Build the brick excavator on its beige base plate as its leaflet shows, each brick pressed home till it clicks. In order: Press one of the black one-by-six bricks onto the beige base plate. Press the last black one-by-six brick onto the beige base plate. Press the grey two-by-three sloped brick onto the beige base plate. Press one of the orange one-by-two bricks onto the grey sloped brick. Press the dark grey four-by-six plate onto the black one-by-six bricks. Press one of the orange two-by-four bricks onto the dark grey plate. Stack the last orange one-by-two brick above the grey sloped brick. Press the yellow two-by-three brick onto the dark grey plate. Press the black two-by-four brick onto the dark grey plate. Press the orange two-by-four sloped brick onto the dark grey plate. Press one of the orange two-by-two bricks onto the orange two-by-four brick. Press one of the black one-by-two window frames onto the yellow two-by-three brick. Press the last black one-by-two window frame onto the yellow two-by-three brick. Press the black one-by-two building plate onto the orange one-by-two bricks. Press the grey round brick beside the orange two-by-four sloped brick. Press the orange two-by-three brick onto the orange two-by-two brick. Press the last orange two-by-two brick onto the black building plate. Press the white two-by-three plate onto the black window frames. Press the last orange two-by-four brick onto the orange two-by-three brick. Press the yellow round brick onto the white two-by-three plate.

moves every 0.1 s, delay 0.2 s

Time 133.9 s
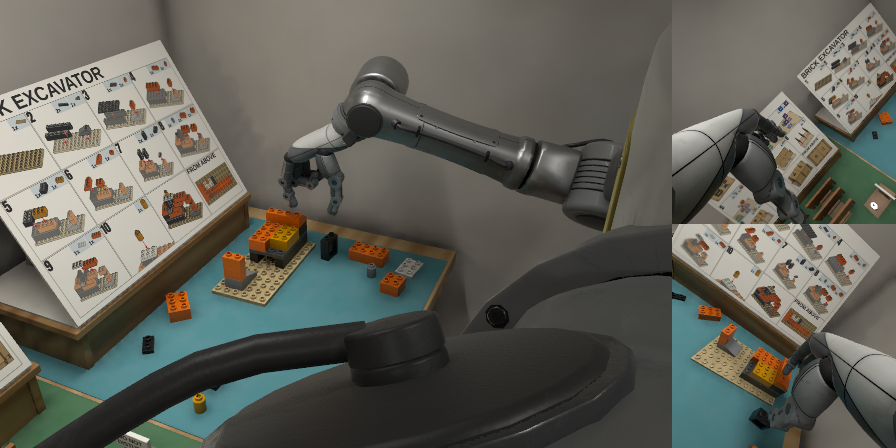C530 R496620468500600500410499543034t513516634i516584635m507547580r489544571e595590423 L416553350500600500577500437104t509510633i525388635m506387635r489387631e414552262

R540506471499502499500t500502500i500495500m500500499
R539509472499502500500t500498500i500500501m500501500
R538513472500502500500t500501500i500501500m500500501
R534516475m500500501
R527519480499501499500t500501500
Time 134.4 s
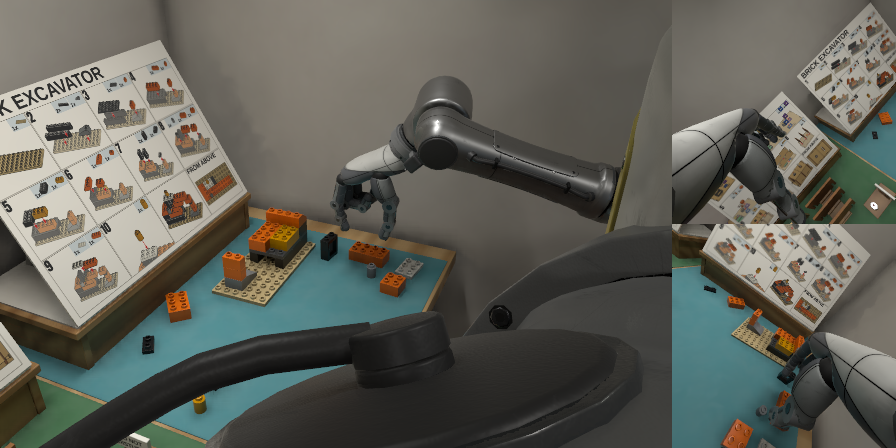C530 R515623454499600500411499546033t513516634i516584636m507547580r489544571e617595412 L416553350500600500577500437104t509510633i525388635m506387635r489387631e414552262

R517520487499501500500
R509518494500501500500
R503513497
R501507499
R500503499
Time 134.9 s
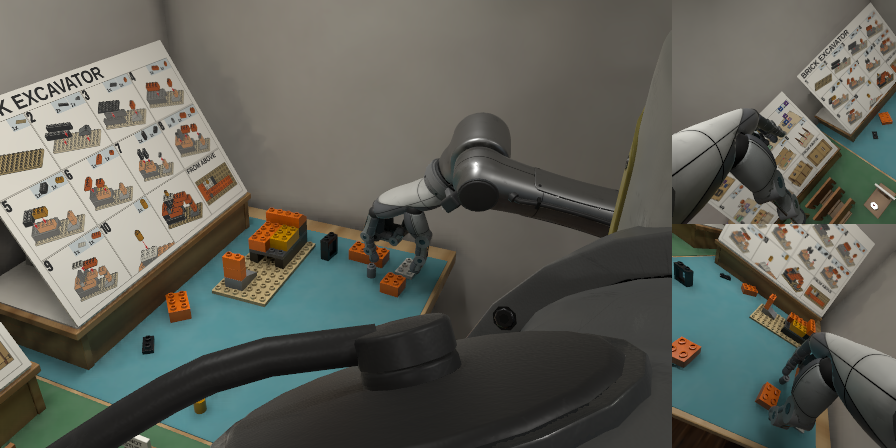C530 R523633448499600500412499548033t513517634i516584635m507547581r489544571e626598403 L416553350500600500577500437104t509510633i525388635m506387635r489387631e414552262

hold
hold
R500505498t500501500i500499500
R500511498t501504500i500495500
R500512499
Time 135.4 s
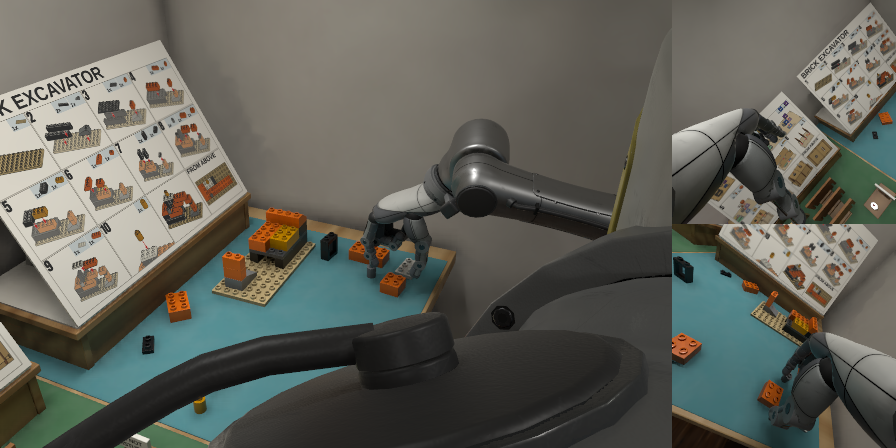C530 R523635448500600500412500548032t513517634i516584635m507547581r489544571e625599403 L416553350500600500577500437104t509510633i525388635m506387635r489387631e414552262

R501510500t501504500i500496500
R501507499t501503500i500496500
R500505499i500496500
Rt501503500i500496500
Rt501503500i500496500
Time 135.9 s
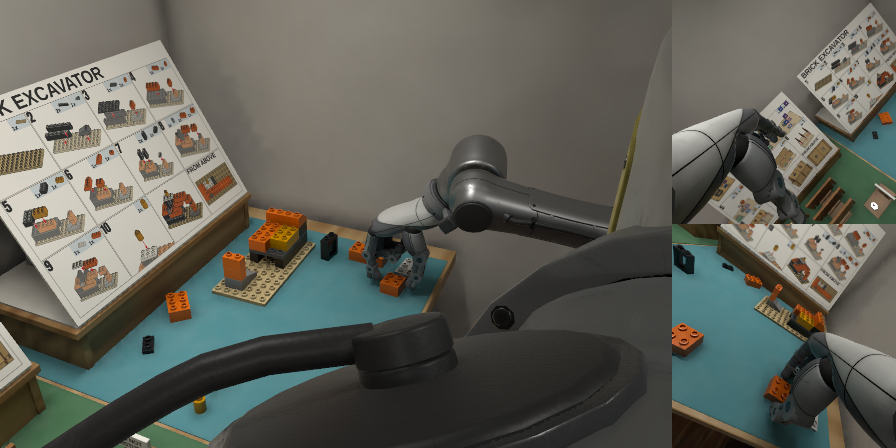C530 R523640448500600500412500548024t514522634i517577635m507547581r489544571e625601401 L416553350500600500577500437104t509510633i525388635m506387635r489387631e414552262

Rt501503500i500496500
Rt501503500i500496500
R501499499t500503500i499496500
Rt501503500i500496500
Rt500499500i500499500
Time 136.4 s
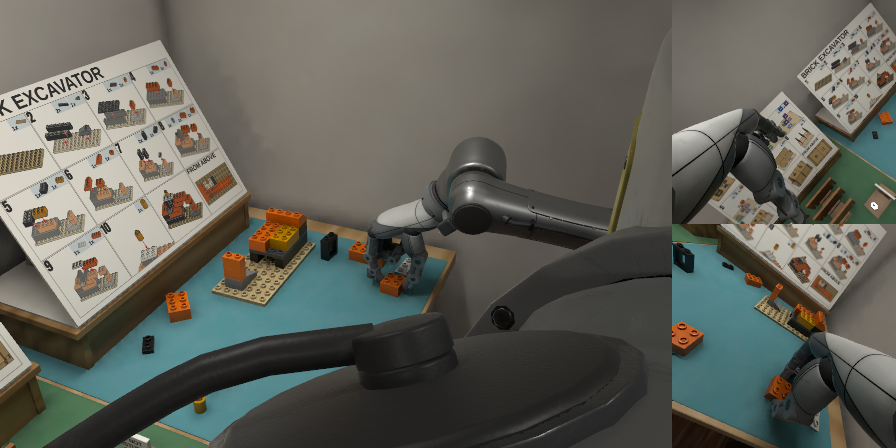C530 R523640448500600500412500548017t515526634i516572636m507547581r489544571e625601401 L416553350500600500577500437104t509510633i525388635m506387635r489387631e414552262

Rt501512497i502487496m500500498r500500499
Rt502526492i504473490m500500496r500500497
Rt504537486i506465484
Rt504536487i506467485m500500497r500500497
Rt504537486i506467485m500500497r500500497
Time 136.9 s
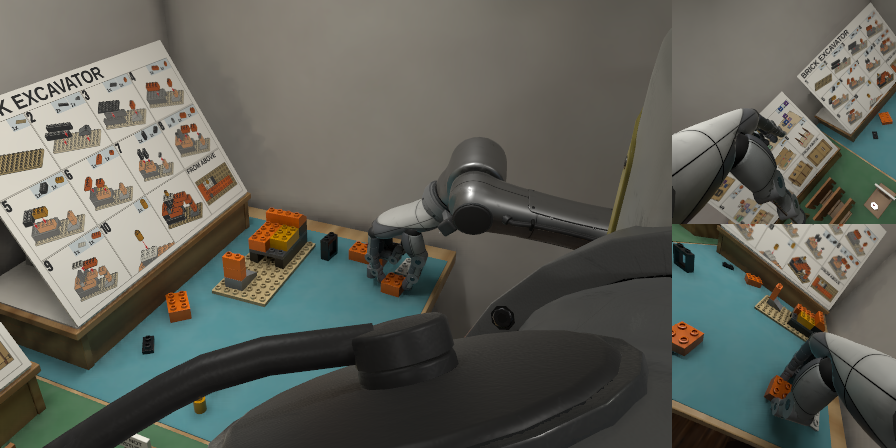C530 R523640448500600500412500548014t515528633i516569635m507547577r489544569e625601401 L416553350500600500577500437104t509510633i525388635m506387635r489387631e414552262

Rt504536486m500500497r500500497
Rt504536486m500500497r500500497
Rt504536486i505466484m500500497r500501497
R500498499t504536486m500500497r500501497
R500492499t504536485m500500497r500501497
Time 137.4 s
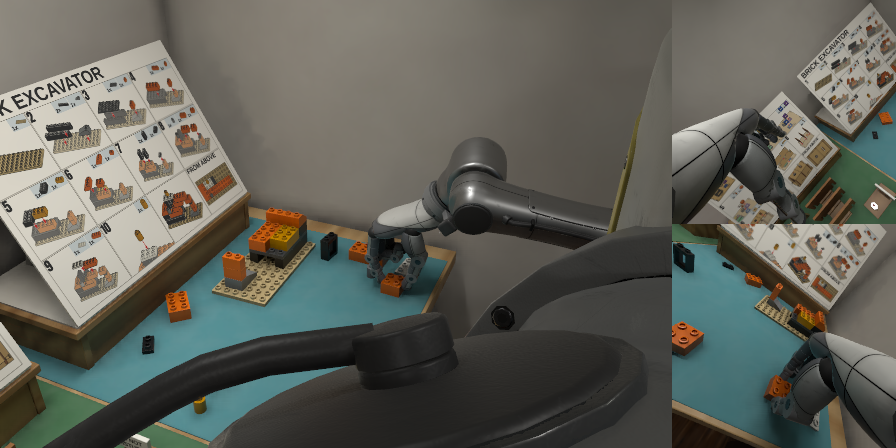C530 R523640448500600500412500548014t515528634i518569635m507547573r489544564e625601401 L416553350500600500577500437104t509510633i525388635m506387635r489387631e414552262

R499484500t504536486m500500497
R493477502t504536486m500501497r500501498
R484473505t504536486
R470473510500499499500t504536486m500501499r500502499
R458475515499498499500t504536486
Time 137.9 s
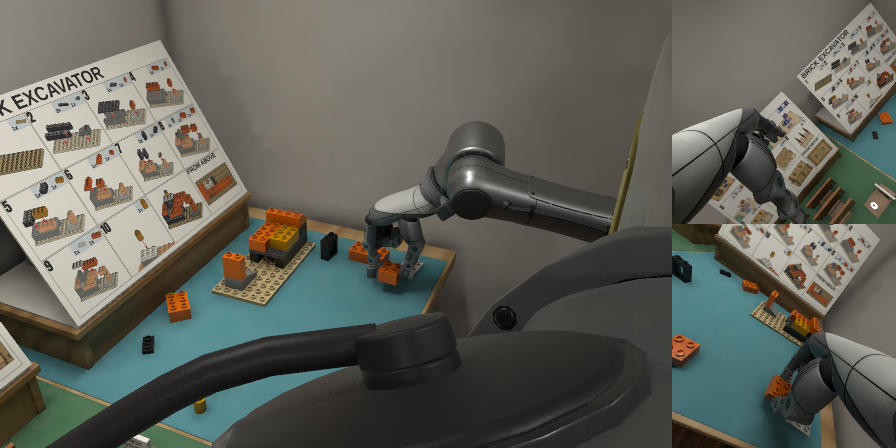C530 R519632449499600500412499548014t515528634i517569635m507548568r489546561e622598406 L416553350500600500577500437104t509510633i525388635m506387635r489387631e414552262

R451480517500498500500t504536486
R449485518500498500500t504536486
R448488518500498500500t504536486
R448491518501498501500t504536486
R448495518501498501500t504536486
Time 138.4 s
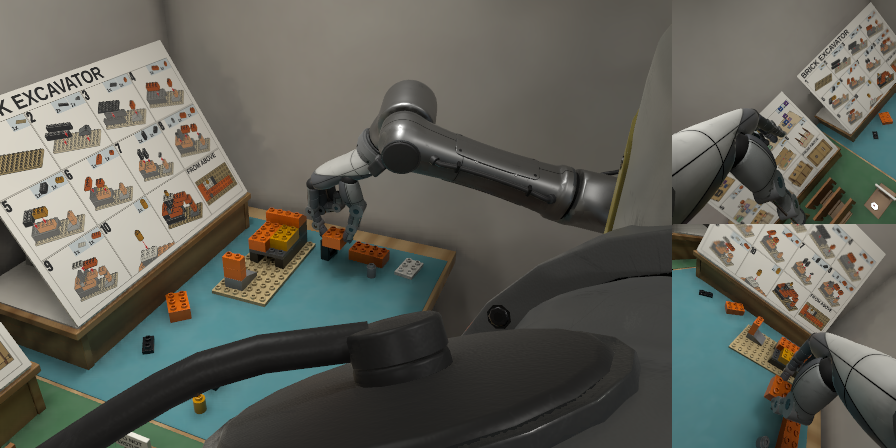C530 R491622460501600499410501544014t515528634i517569635m507548568r489547560e596594419 L415553350500600500577500437104t509510633i525388635m506387635r489387631e414552262

R449498517501498501500t504536486
R456500514501498501500t504536486
R467503511t504536486
R482507506501499501500t504536486
R495510501t504536486
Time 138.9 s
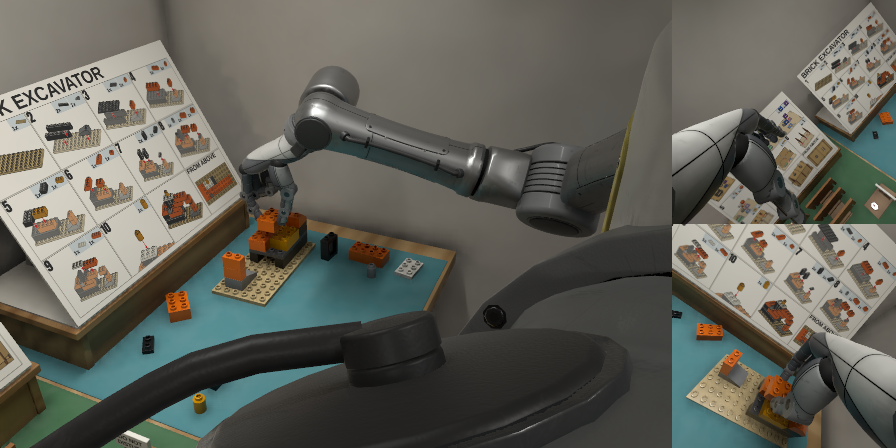C530 R469623468501600499409501541014t515528634i517569635m507548568r489547560e571588424 L415554350500600500577500437104t509510633i525388635m506387635r489387631e414552262

R501507499t504536486
Rt504536486
Rt504536486
Rt504536486
Rt504536486i506466485
Rt504536486
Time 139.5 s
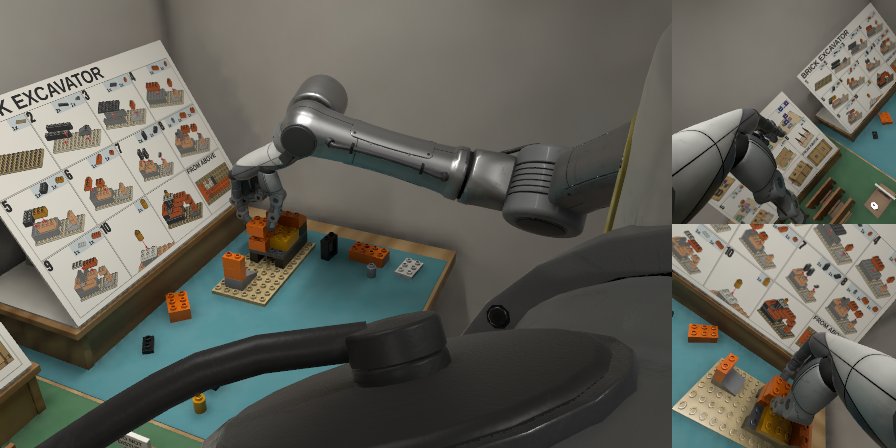C530 R468626469500600499409501541014t515528634i517569635m507548568r489547560e569589423 L415553350500600500577500437104t509510633i525388635m506387635r489387631e414552262

Rt504536486
Rt504536485
Rt504536485
Rt504536485
R501500500500499500500t504536486
R502500500500498501500t504535486i507465484
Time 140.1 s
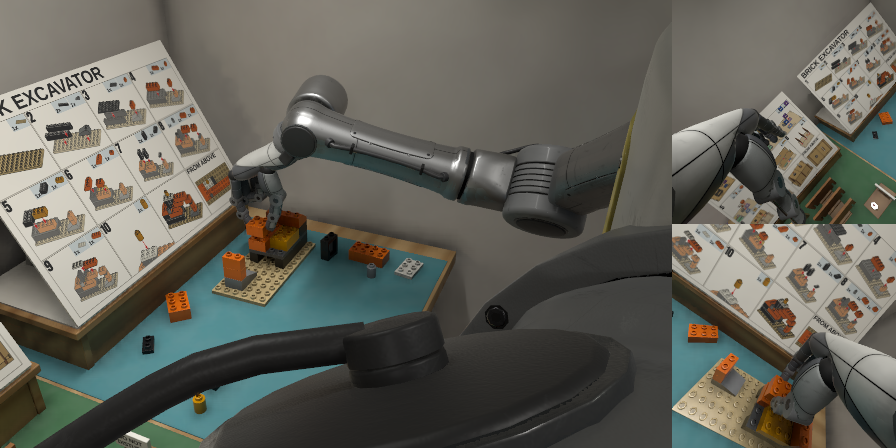C530 R468626469500600499409501541014t515529633i516570635m507548568r489547560e570589423 L415553350500600500577500437104t509510633i525388635m506387635r489387631e414552262

R502500499t504535486
R501500499t504535486
R501501499t504535486
R501502499t504536486
R500501499t503536486
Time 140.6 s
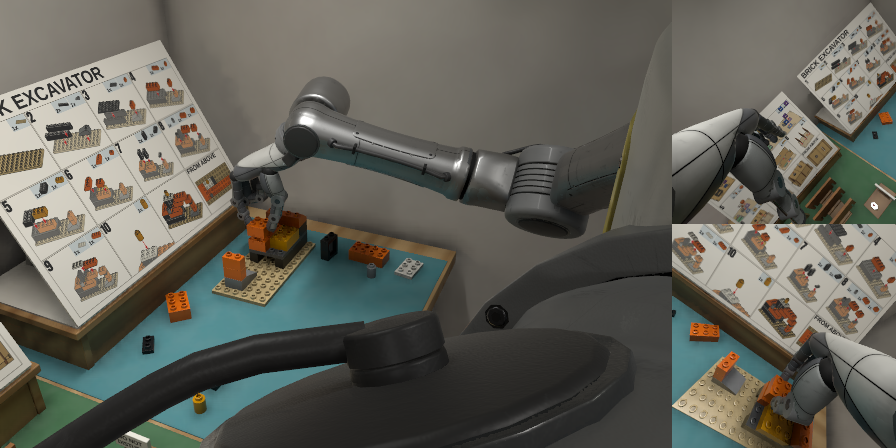C530 R468626469499600499408500539014t515529633i516570635m507548568r489547560e570589423 L416553350500600500577500437104t509510633i525388635m506387635r489387631e414552262

R499500499t503535486
R500500500t503535486
R503500500t503536486
R504500499t503535486
R502501497t503535486
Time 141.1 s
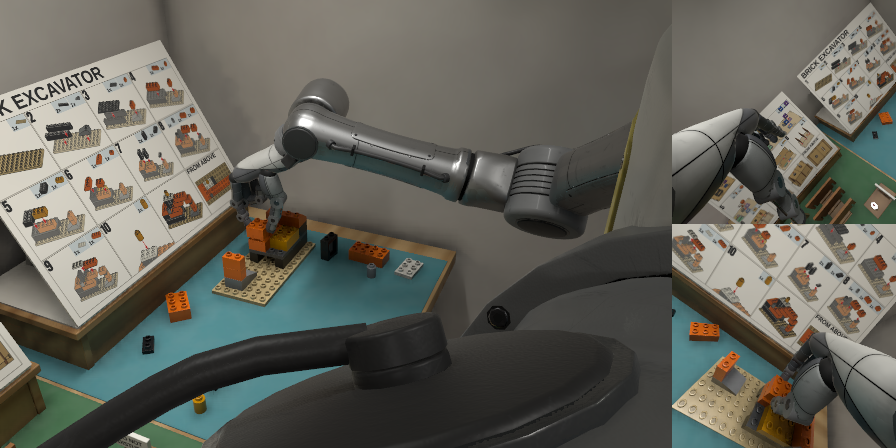C530 R468627469500600499408500539014t515529633i516570635m507548568r489547560e570590423 L415553350500600500577500437104t509510633i525388635m506387635r489387631e414552262

R500501498t503535486
R499502500t503535486
R499504500t503536486
R500506499t503536486
R501509499t503536486
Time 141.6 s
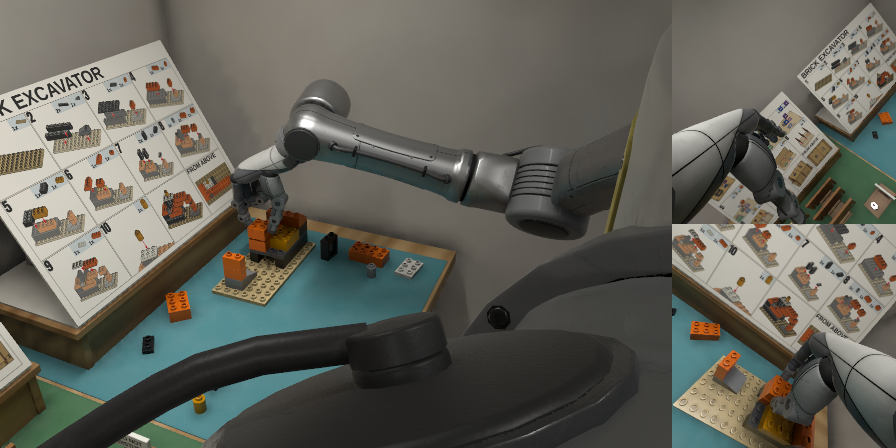C530 R468627469500600499408500539014t515528634i516569635m507548568r489547560e570590423 L416553350500600500577500437104t509510633i525388635m506387635r489387631e414552262

R501511500t503536486
R500509500t503536486
Rt503536486
Rt504536486
Rt504536486
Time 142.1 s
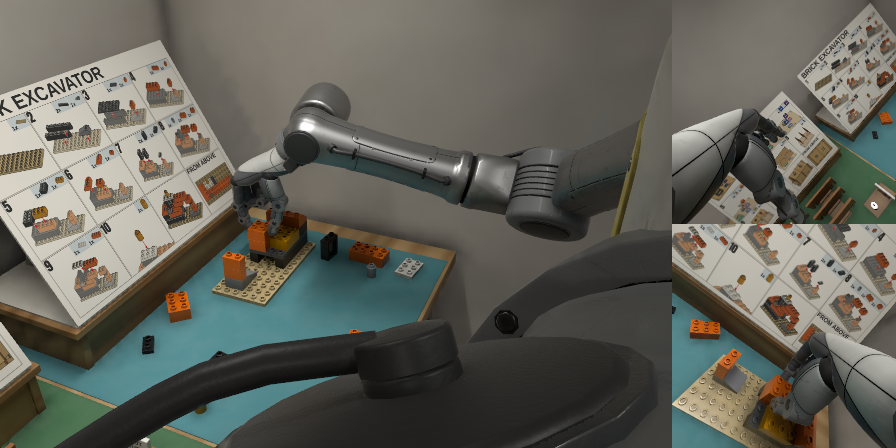C530 R468628469499600500408499539014t515528634i516569635m507548568r489547560e570590422 L416553349500600500577500437104t509510633i525388635m506387635r489387631e414552262

R501508499t503529490i505472488
R501506499t501512497i502489497
R501503499t500499500i499500500
R500501498i497500500
R501498499i499501500
R501491499t500501500
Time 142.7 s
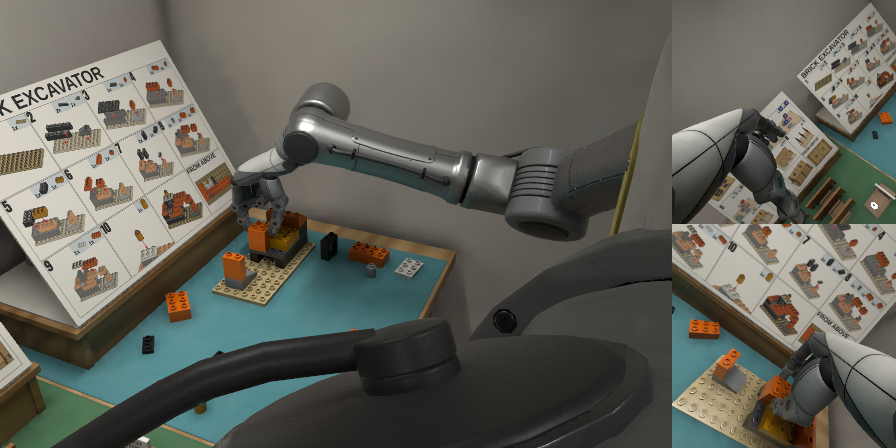C530 R468628469500600499408500539017t515526634i517570635m507548568r489547560e570590422 L415554350500600500577500437104t509510633i525388635m506387635r489387631e414552262

R501484499t500499500i500502500
R501483497500496500500t499495500i499507500m500499503r500499503
R500488493500492500500t499493500i500511500m500499507r500499505
R499492485500487500500t499492500i500511500m500498508r500499506
R499494477500483500500t499495500m500499507r500499506
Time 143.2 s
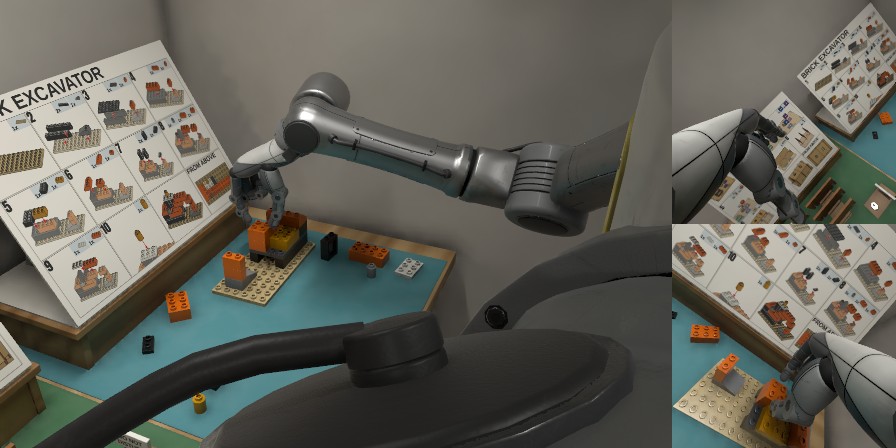C530 R468623468500600500407500536023t514523634i516575635m507548569r489546562e571588424 L415553350500600500577500437104t509510633i525388635m506387635r489387631e414552262

R499496471500481500500t500498500m499500505r500499505
R498497468500481500500m499501504r500498504
R498497465499481500500
R498498463499481500500m500500501r500499502
R497499462499481500500
